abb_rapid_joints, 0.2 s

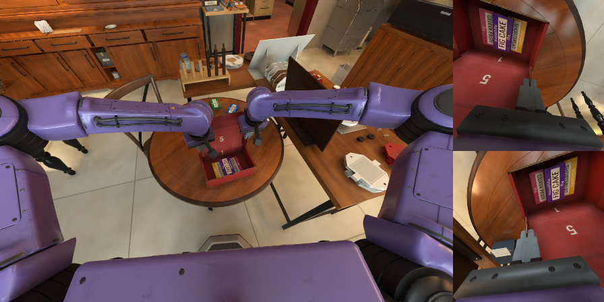R joints 118 36 60 106 -65 -74 77, 535 -119 180, 27 5 -96, -18 98 0, 2. L joints 117 27 65 110 -62 -87 124, 484 72 180, 26 9 -96, -33 94 0, 2. Torso joints 719. Base. Head -4 55. Camera 122 -5 658, 57 -4 -82, -7 -100 0
T_ROB_R: MoveAbsJ [118.0,36.2,59.8,106.1,-64.7,-73.9,76.9], vmax, fine, tool0;
T_ROB_R: g_MoveTo 1.8;
T_ROB_L: MoveAbsJ [116.7,26.9,64.8,110.0,-62.2,-87.0,124.3], vmax, fine, tool0;
T_ROB_L: g_MoveTo 1.8;
Set_torso [719.3];
Set_base [0.0,0.0,0.0];
Set_head [-4.0,55.0];

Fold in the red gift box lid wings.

T_ROB_R: MoveAbsJ [118.8,34.6,59.0,105.9,-64.5,-74.3,82.5], vmax, fine, tool0;
T_ROB_R: g_MoveTo 0.3;
T_ROB_L: MoveAbsJ [117.4,25.0,64.1,108.5,-60.6,-87.4,128.7], vmax, fine, tool0;
T_ROB_L: g_MoveTo 0.0;
Set_head [-4.1,54.9];
